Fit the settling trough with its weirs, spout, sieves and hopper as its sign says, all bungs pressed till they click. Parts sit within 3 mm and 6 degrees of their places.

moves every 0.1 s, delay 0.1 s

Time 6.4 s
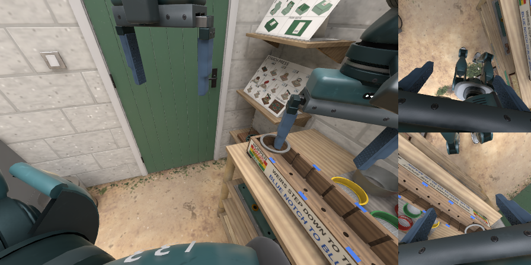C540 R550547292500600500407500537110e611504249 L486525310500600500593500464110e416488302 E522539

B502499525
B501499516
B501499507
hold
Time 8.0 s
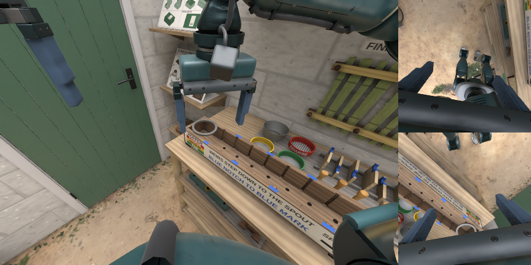C541 R500546310500600500404500471110e573504316 L439524284500600500596500530110e389488232 E484541

E357505
E379505
E409503
E443502
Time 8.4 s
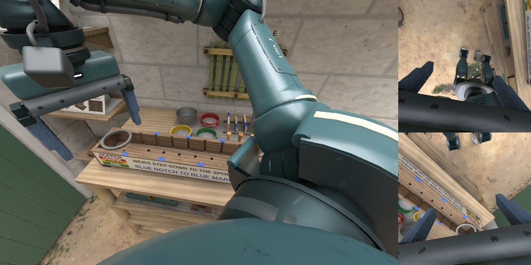C542 R454546296500600500437500422110e512504342 L418524240500600500562500578110e407487169 E449542

hold
hold
hold
hold
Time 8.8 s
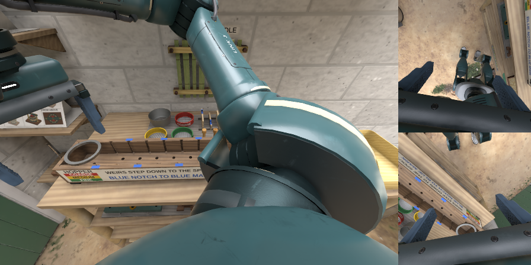C542 R445546289500600500449500414110e496503343 L418523228500600500550500586110e416487157 E441542

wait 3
R499500502500501500500
R497500506499504501500
R495499514498509502500
R493499523497515503500
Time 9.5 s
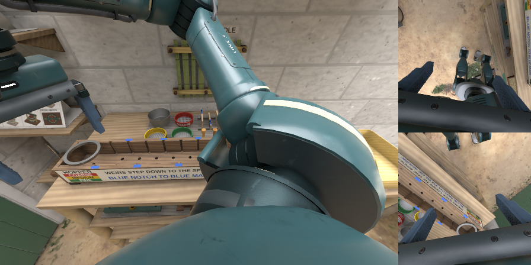C542 R444546291499600499445499416110e497504344 L418523228500600500550500587110e416487157 E441542

R491499531496521503500e516513513
R490501541495527504500e520518516
R492503551494532504500e528520518
R496505561493536504500e532521517
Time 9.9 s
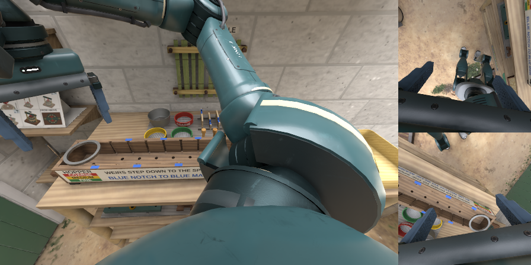C542 R441545303493600495424491435110e503509349 L418523228500600500550500587110e416487157 E441542

R501509569493540503500e537524516
R509514577494544502500e539524513
R519519583494547501500e544528511
R530524585493549500500e547528507
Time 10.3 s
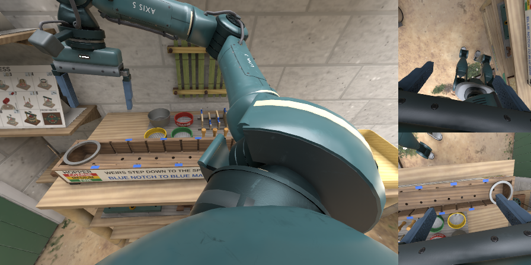C542 R442550337483598491402483499110e523522357 L418523228500600500550500587110e416487157 E441542

R543530586493551499500
R555534583494551497500
R567537578495551496500
R576538569496550495500
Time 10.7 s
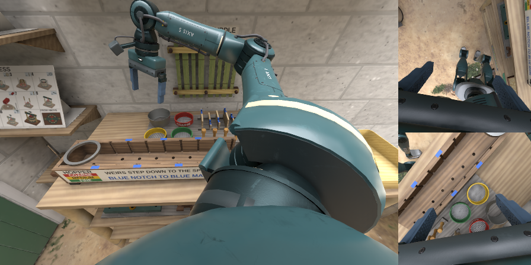C542 R458562368479598494422487561110e539531357 L418524228500600500550500587110e416487157 E441542

R583538558496548494500
R587537547496545493500
R587534536497542492500
R583530526498538492500
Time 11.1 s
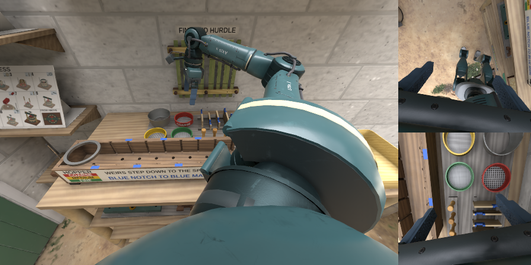C542 R493578394485599499481498598110e559539351 L418524228500600500550500587110e416487157 E441542

R576525517499533493500
R566521509499527493500
R554516504499522494500e517507486
R540511502499516496500
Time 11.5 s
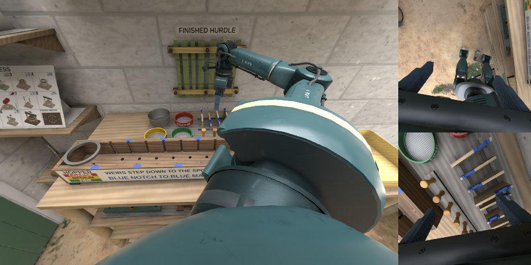C542 R526590403496600501531501595110e572543343 L418524228500600500550500587110e416487157 E441542

R525507501500510497500
R512503500
hold
R500500500500500500500
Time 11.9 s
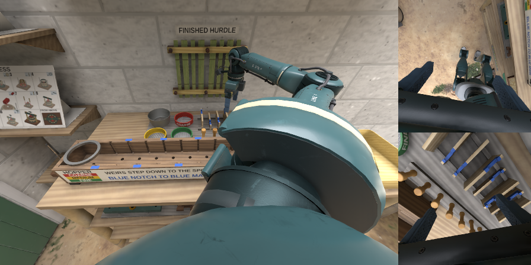C542 R538594403500600500547500588110e576544339 L418524228500600500550500587110e416487157 E441542

hold
R500500500500500500460
R499500500500504500460 L495500495
R499500502500510500460 L487500487
R499500504500520500460 L475500476
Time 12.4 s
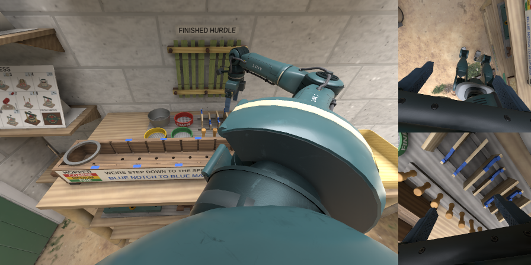C542 R538594403500600500551500586096e576544339 L416523227500600500550501586110e415489154 E441542

R499500506500532500460 L464500465e497521474
R499504507501541500460 L458500457e498524471
R500508508501545500460 L457499456e498524473
R500516508501543500466 L463499462e499520480
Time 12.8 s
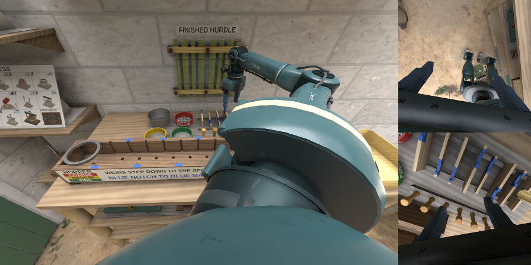C542 R538594406500600500581500558064e575544341 L404523214500600500550500587110e415496146 E441542

R500525507500538500500 L472500472e501513487
R500527505500526500500 L484500485e502505493
R500523503500513500500 L494499495
R500515501
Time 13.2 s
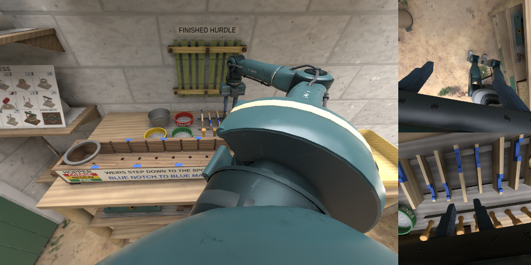C542 R538604409500600500600500506030e572543343 L391524201500600500550500587110e415502139 E441542

R500506500
hold
hold
R500501500
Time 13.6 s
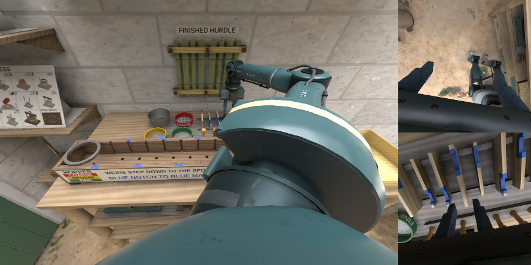C542 R538607409500600499600500504030e572543343 L391523201500600500550500587110e415502140 E441542

R500505500
R501511499501500500500
R501519499
R502525499
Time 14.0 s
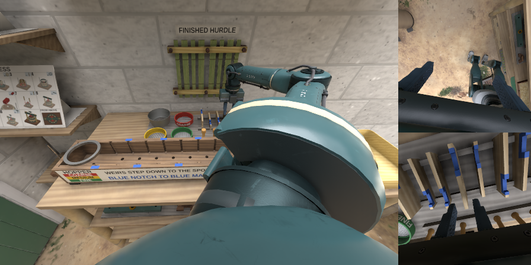C542 R538611408500600500600500504030e572543343 L391523201500600500550500587110e415502139 E441542

R501522499
R501515499500500500470
R500507500
hold
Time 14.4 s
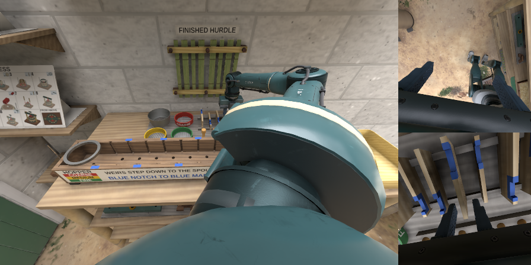C542 R538619408500600500600500504025e571543344 L391523201500600500550500587110e415502139 E441542

R500500500
hold
hold
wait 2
R500491500
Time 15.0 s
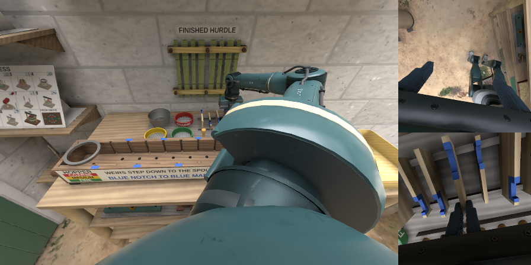C542 R538619408500600500600500504007e571543344 L391523201500600500550500587110e415502139 E441542

R500479500
R500462500e506503495
R497449499500499500500e506504495
R488443496500493500500
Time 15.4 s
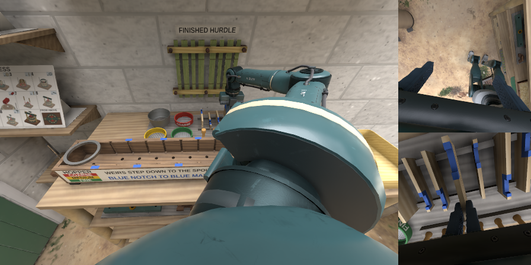C542 R538607408500600501600500505007e573544342 L391523201500600500550500587110e415502139 E441542

R477447491499486500500
R461460485499475499500
R448475479500466499500
R442488476499461500500
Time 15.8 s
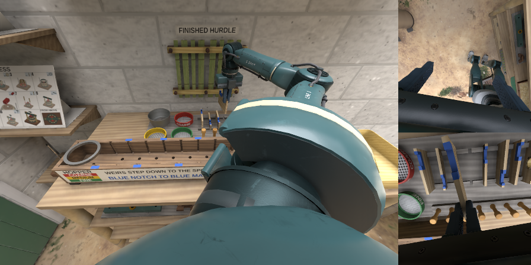C542 R526587403500600501595499532007e570542345 L391523201500600500550500587110e415502140 E441542

R440496476499460500500
R439500475499459500500
R440501475499460500500
R440501475499460501500
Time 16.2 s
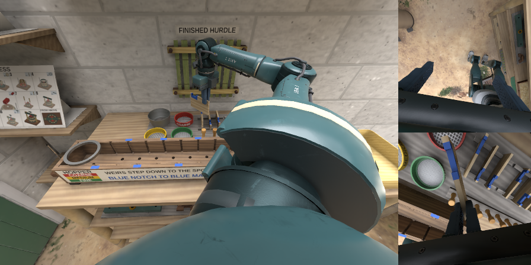C542 R504585394501600501566499575007e562540349 L391523201500600500550500587110e415502139 E441542

R441501476499460501500
R441501475500460500500e460492513
R440501475500460500500e457491512
R439500475500460501500e453492510
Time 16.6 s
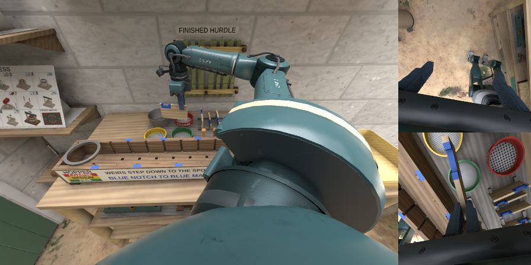C542 R478586383501600501512499599007e547538356 L391523201500600500550500587110e415502139 E441542

R440501475499460501500e450494507
R441500476499460501500
R441500475500460500500
R440501475500460501500
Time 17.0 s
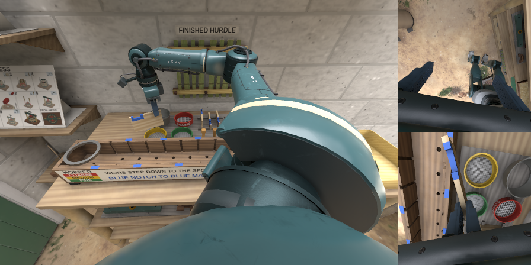C542 R452585373500600501453500588007e525535359 L391523201500600500550500587110e415502139 E441542

R440501475500460501500
R441501475499460501500
R441503475499460501500
R443508476500461501500
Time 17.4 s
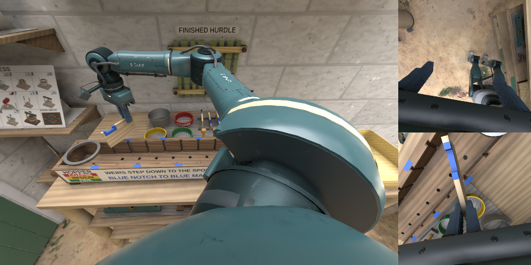C542 R423586360500600500408500540007e495535353 L391523201500600500550500587110e415502140 E441542

R450513479500465501500
R467516486500477501500
R483516493500488501500
R495510499 L501500500
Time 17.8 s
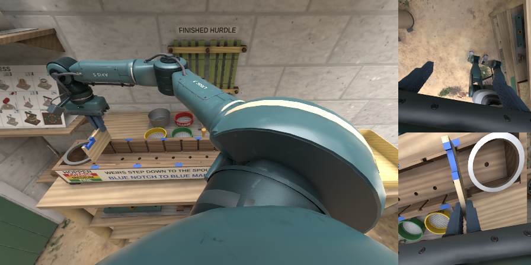C542 R406590353499600500400499500007e481537345 L391523201500600500550500587110e415502140 E441542

R500503501500499500500
hold
R500500500
hold
R501501501
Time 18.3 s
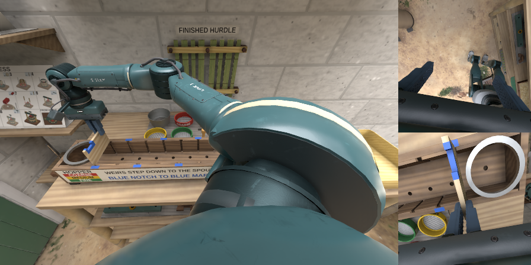C542 R404593353499600500400499496007e479539344 L391523201500600500550500587110e415502139 E441542

R502504502501500501500
R501510502
R501517501
R500530500
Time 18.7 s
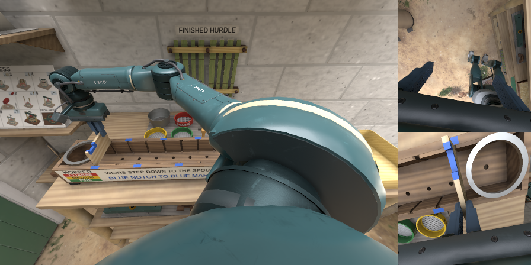C542 R405597353498600501400498496007e480540345 L391523201500600500550500587110e415502139 E441542

R500541500
R501539500
R501527500
R500513500
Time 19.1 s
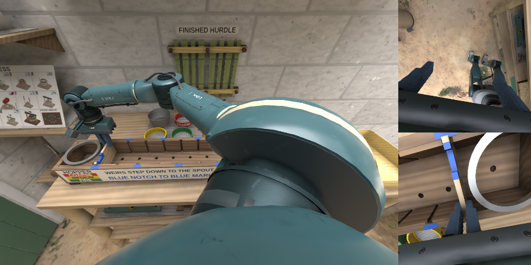C542 R405611353498600501400498496007e480546344 L391523201500600500550500587110e415502139 E441542

hold
R500501500500500500500
hold
R500501500500500500510
R500501500500500500507
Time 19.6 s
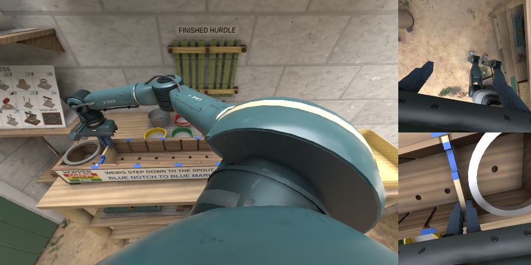C542 R405613354498600500400498496010e480548344 L391523201500600500550500587110e415502139 E441542

hold
hold
R500498499
R500490500
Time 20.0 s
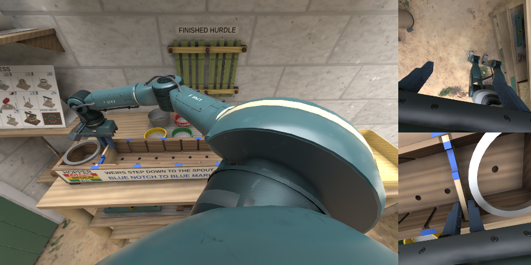C542 R405614353498600500400498496014e480548344 L391523201500600500550500587110e415502139 E441542

R501481501
R509474506
R519472513e520482514
R535478524
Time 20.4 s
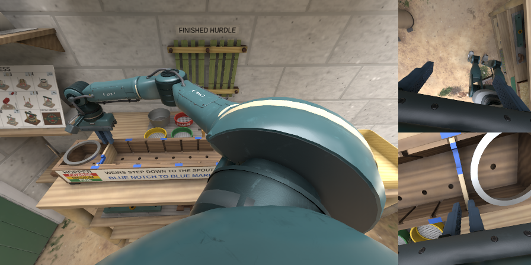C542 R408605355498600500400498496014e482545346 L391523201500600500550500587110e415502140 E441542

R548487532500500500516
R556495537500500499500
R556498537
R556499536
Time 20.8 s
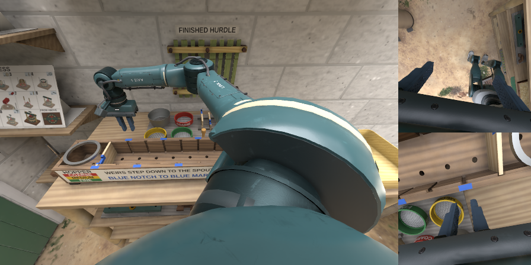C542 R431600370498600500400498496030e505540356 L391523201500600500550500587110e415502139 E441542

R556499536
R556500536500500499500
R556500536
R555500536
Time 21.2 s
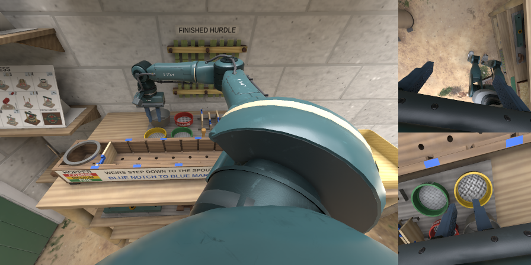C542 R455600386498600500400499496030e526541359 L391523201500600500550500587110e415502139 E441542

R556500537500500499500
R556500537
R556500536
R556502536500500499500
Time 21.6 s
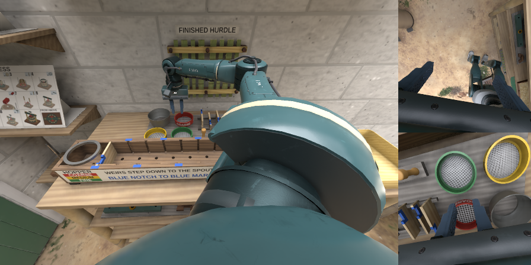C542 R479600402499600500400499496030e540541357 L391523201500600500550500587110e415502139 E441542

R554507535
R549518532
R541528526
R526529516e499503501
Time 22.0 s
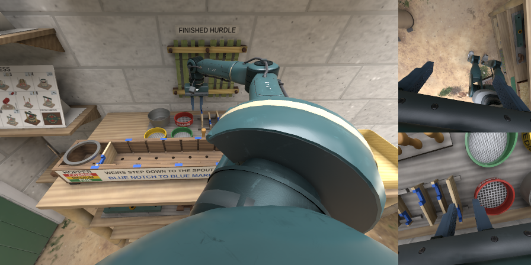C542 R500607415499600500400499496030e545543356 L391523201500600500550500587110e415502139 E441542

R511523507
R502513502
hold
hold
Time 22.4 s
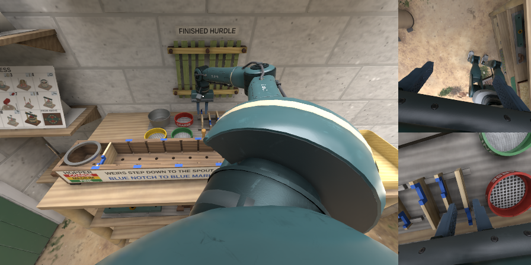C542 R503614417500600500400500496030e544544356 L391524201500600500550500587110e415503139 E441542

hold
R499508500500500499500
R498516501
R498520501
R500518501500500500470
